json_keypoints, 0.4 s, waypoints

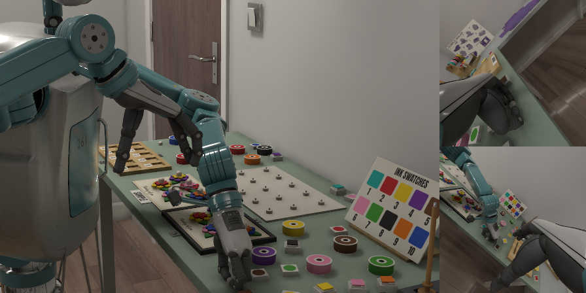R 361 -324 263, 0 0 -100, 86 50 0, 96, tips 15 -12 123, 21 106 124, 4 106 125. L 471 -209 -3, 0 0 -100, -50 87 0, 5, tips 17 -31 106, 18 -59 108, 7 -43 74. Base. Camera 562 -1302 564, -10 96 -27, 99 10 0
{"right": {"points": [361.0, -324.5, 383.3, 311.1, -353.5, 263.2, 411.4, -295.1, 263.5], "thumb": [15.0, -12.0, 123.1], "index": [21.2, 105.6, 124.3], "middle": [4.0, 106.3, 125.3]}, "left": {"points": [470.7, -209.3, 116.6, 464.7, -198.3, -3.4, 477.2, -219.8, -3.4], "thumb": [17.5, -31.3, 106.3], "index": [18.2, -59.0, 107.7], "middle": [6.5, -43.4, 73.8]}, "base": [0.0, 0.0, 0.000]}

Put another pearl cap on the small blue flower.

{"right": {"points": [361.5, -324.6, 383.9, 311.7, -353.6, 263.7, 411.9, -295.2, 264.1]}, "left": {"points": [471.6, -208.1, 118.5, 465.2, -199.0, -1.6, 476.7, -218.9, -1.5], "thumb": [18.1, -32.0, 106.6], "index": [18.2, -57.0, 107.7], "middle": [6.5, -43.4, 71.8]}, "base": [-0.1, -0.3, 0.000]}
